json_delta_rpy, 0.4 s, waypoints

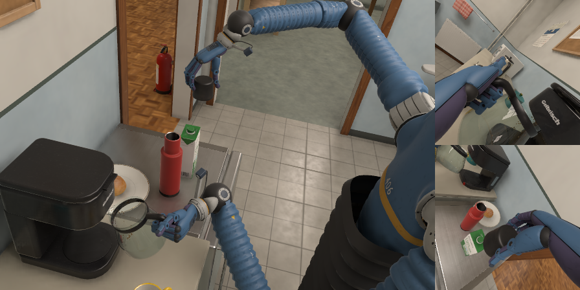R 681 -340 327, 0 0 -100, 85 53 0, 77, tips 14 0 145, 23 91 143, 5 92 144, -11 86 139. L 708 219 210, 95 33 0, 33 -95 1, 0, tips 60 -116 88, 22 -39 57, 5 -37 54, -12 -35 46. Camera 464 827 958, 10 -80 -60, -97 -21 12

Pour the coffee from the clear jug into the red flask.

{"right": {"position": {"x": 0.0, "y": 0.4, "z": 0.1}, "grip": 0.54, "thumb": {"thumb_x": 2.0, "thumb_y": 36.3, "thumb_z": 1.7}, "index": {"index_x": -2.6, "index_y": -30.6, "index_z": -5.0}, "middle": {"middle_x": 0.2, "middle_y": -16.1, "middle_z": -2.4}, "ring": {"ring_x": 0.5, "ring_y": -3.3, "ring_z": -0.1}}, "left": {"position": {"x": 50.6, "y": 3.4, "z": -22.1}, "rotation": {"roll": 0.0, "pitch": 0.1, "yaw": -0.3}, "thumb": {"thumb_x": -0.4, "thumb_y": 0.1, "thumb_z": -0.4}, "index": {"index_x": 0.1, "index_y": -2.8, "index_z": -0.4}, "middle": {"middle_x": -0.1, "middle_y": -3.0, "middle_z": -1.1}, "ring": {"ring_x": 0.1, "ring_y": -2.3, "ring_z": -1.1}}}
